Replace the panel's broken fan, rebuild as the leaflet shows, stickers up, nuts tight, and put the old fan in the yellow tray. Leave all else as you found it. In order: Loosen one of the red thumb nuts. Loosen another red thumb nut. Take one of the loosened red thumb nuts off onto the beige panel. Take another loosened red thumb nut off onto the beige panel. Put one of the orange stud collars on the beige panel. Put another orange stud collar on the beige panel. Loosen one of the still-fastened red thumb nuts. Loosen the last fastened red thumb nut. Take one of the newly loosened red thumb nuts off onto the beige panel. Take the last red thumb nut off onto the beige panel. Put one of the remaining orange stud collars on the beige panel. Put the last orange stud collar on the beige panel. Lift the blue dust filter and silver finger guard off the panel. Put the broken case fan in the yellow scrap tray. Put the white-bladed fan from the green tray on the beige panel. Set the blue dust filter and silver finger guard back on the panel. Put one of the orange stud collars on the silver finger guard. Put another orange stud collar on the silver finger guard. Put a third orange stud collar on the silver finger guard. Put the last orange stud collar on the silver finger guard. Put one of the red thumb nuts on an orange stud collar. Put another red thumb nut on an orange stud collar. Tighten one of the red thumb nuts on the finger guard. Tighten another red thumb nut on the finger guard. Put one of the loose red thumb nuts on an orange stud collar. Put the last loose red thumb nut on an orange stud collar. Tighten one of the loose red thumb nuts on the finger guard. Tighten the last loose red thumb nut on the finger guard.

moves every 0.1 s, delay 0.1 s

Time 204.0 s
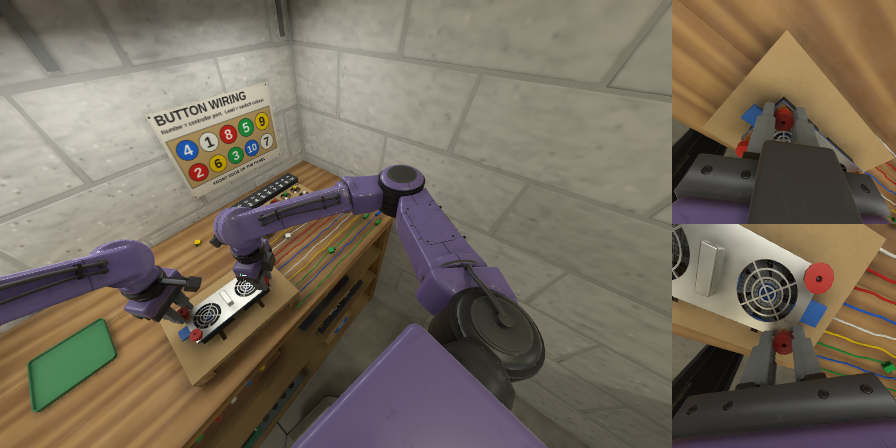C547 R454637327500600500524500597023e535575346 L409637306500600500524500597024e406534237

R500500500500567500500 L500501500500566500500
R500500500500567500500e497484498 L500500499500566499500
R500500500500567500500 L500500499499566500500
R500500500500567500500e497485498 L500500499499567500500e481523492
R500500499500567500500 L499500499500567500500
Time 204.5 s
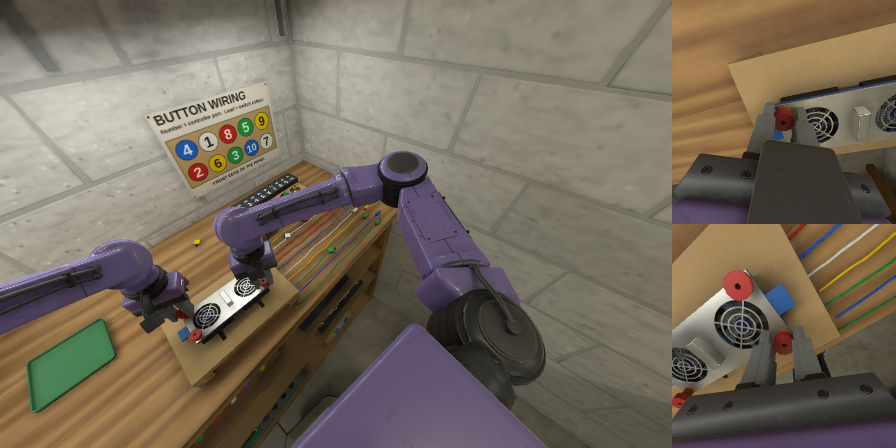C547 R454636327500600500596500529023e534567346 L409637306500600500595500530024e396543233

R500500499500567500500e497484497 L499500499500567500500
R499500499500566500500 L498500499500566500500
R499501499500566500500e496483495 L498500499500566500500e488522494
R499501500500567500500 L498500499500567500500
R499501500500567500500e496482494 L498500499500567500500e490522495
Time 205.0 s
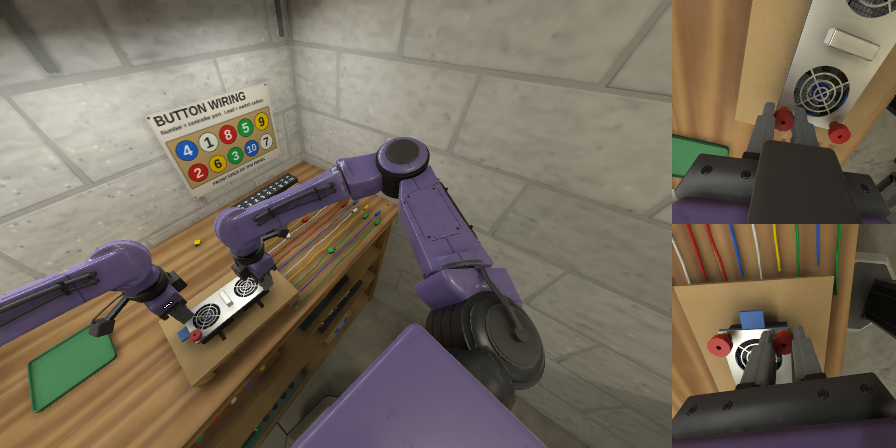C547 R453637327500600500574500433023e532559344 L409637306500600500574500433024e389552230

R499501500500567500500 L497500500500567500500
R499501500500567500500e495481493 L497500500500566500500e493520497
R499501500500567500500 L497500500500567500500
R500501501500567500500e494480491 L498500500500567501500e494519497
R500501501500566500500 L498500501500567501500
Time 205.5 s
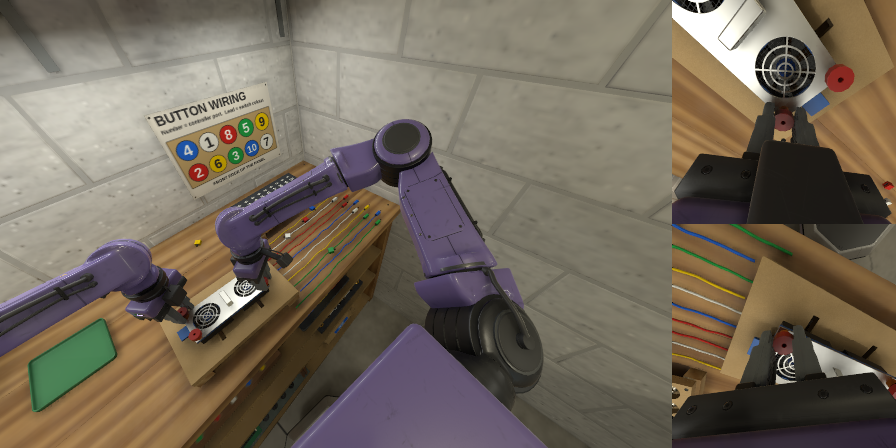C547 R453637327500600500479500402023e530550341 L410637306501600500479500402024e386561228

R500501501500567500500e492480488 L498500501500566501500e496519498
R500501501500567500500 L498500501500566500500
R500501501500567500500e490479485 L498500501500567500500
R500501501500566500500 L498500502500567500500
R500501502500566499500e488479482 L499500502500567500500e498518498
